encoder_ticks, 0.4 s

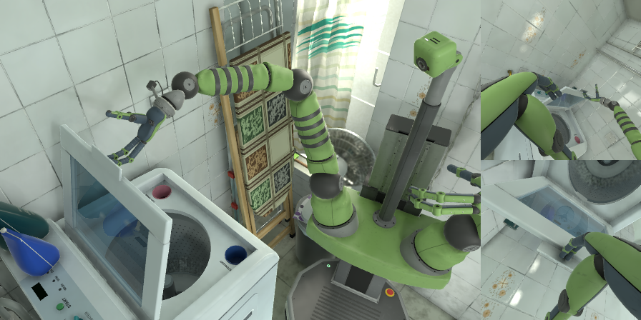R joints -5 -8 -37 76 12 37 143, 552 -707 1570, 93 -26 25, 24 -6 -97, 118, tips 15 -28 141, 23 107 145, 6 109 144. L joints -58 -7 -31 85 40 62 14, 399 41 1632, -37 -86 -35, -90 42 -8, 118, tips 15 27 141, 23 -110 144, 6 -110 144. Torso joints 533. Camera 1052 -52 2201, -63 -35 -69, -47 88 -1
1986,1960,1627,2917,2186,2473,3681,118,15,-28,141,23,107,145,6,109,144,1388,1964,1698,3018,2501,2753,2211,118,15,27,141,23,-110,144,6,-110,144,533

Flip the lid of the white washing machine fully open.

2068,2191,1551,2687,2504,2513,3552,118,15,-28,141,23,110,144,6,106,144,1388,1965,1698,3017,2502,2754,2211,118,15,27,141,23,-110,144,6,-110,144,533
